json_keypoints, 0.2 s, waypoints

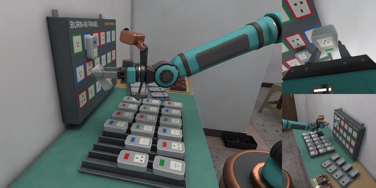R 909 -175 265, 97 -22 -1, 22 97 5, 53. Camera 926 427 437, -25 -89 -39, -97 25 4
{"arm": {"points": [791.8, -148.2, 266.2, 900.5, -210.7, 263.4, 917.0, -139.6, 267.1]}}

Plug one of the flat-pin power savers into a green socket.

{"arm": {"points": [794.6, -162.4, 277.0, 898.2, -228.0, 299.5, 916.9, -163.1, 301.1]}}
